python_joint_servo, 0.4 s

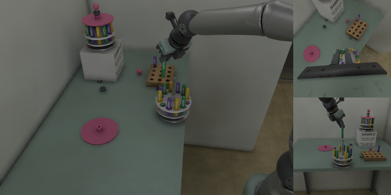R joints 27 5 -13 104 -9 37 16, 451 -366 274, 37 -44 -82, -77 -64 0, 15. Torso joints 464. Base. Camera 378 486 767, 13 -77 -62, -99 -15 -2
arm.servo_j([0.478, 0.092, -0.218, 1.816, -0.153, 0.637, 0.286])
arm.gripper.move(0.015)
torso.move(0.464)
base.move(0.000, 0.000, 0.000)

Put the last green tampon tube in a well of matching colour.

arm.servo_j([0.411, 0.097, -0.216, 2.031, -0.303, 0.442, 0.496])
arm.gripper.move(0.014)
